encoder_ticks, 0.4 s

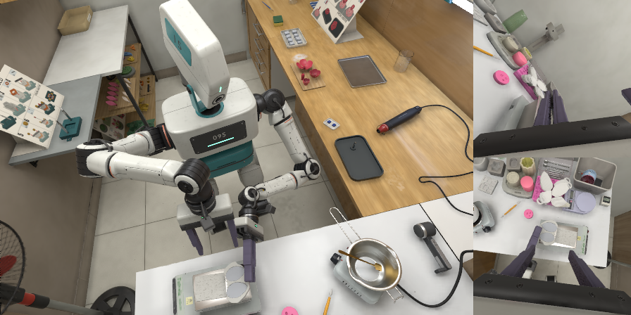R joints 136 22 -111 82 -62 89 61, 515 -116 278, 26 -4 -96, -14 -99 0, 86. L joints 46 14 -64 109 -21 -62 -50, 594 -63 154, 94 -34 -8, -6 -37 93, 6. Torso joints 202. Base. Camera 781 -63 990, -59 10 -80, 32 94 -12
3594,2296,791,2975,1341,3056,2746,86,2575,2205,1319,3292,1814,1341,1484,6,202,0,0,2048

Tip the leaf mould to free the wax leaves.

3594,2296,791,2976,1341,3056,2746,86,2684,2186,1275,3289,1918,1255,1312,0,202,0,0,2048
